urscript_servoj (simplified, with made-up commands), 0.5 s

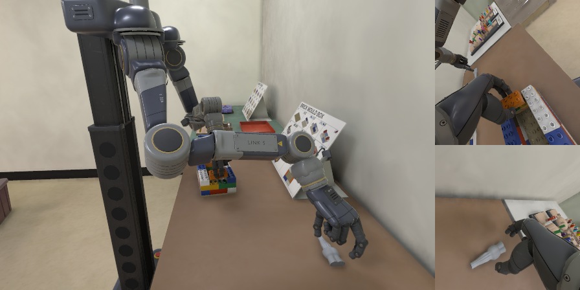R joints 62 51 -85 73 16 -67 72, 549 -425 53, 0 0 -100, 64 -77 0, 71, tips 15 4 124, 23 90 126, 6 90 125, -10 40 66, -22 39 60. L joints 22 20 -87 108 23 -75 -10, 268 -98 90, 6 9 -99, -16 98 7, 26, tips 14 -26 124, 24 -67 125, 6 -67 124, -10 -43 56, -22 -42 51. Torso joints 638. Base. Camera 293 -917 465, -2 95 -32, 100 1 -3
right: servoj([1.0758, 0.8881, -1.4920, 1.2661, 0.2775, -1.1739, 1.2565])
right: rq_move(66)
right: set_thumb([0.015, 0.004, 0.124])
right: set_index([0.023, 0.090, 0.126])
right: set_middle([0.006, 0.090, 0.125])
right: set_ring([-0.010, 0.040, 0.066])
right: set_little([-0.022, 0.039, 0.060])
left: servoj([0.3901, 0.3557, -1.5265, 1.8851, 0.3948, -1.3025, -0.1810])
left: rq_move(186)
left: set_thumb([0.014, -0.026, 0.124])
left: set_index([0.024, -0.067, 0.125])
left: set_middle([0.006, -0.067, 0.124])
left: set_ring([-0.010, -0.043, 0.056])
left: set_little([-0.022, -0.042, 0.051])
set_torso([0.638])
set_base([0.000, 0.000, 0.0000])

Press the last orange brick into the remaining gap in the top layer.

right: set_thumb([0.015, 0.003, 0.124])
right: set_index([0.023, 0.089, 0.126])
right: set_little([-0.021, 0.039, 0.060])
left: servoj([0.3957, 0.3504, -1.5133, 1.8690, 0.4290, -1.2991, -0.1867])
left: rq_move(225)
left: set_thumb([0.016, -0.047, 0.118])
left: set_index([0.022, -0.057, 0.123])
left: set_middle([0.005, -0.056, 0.120])
left: set_ring([-0.011, -0.042, 0.056])
left: set_little([-0.021, -0.041, 0.052])
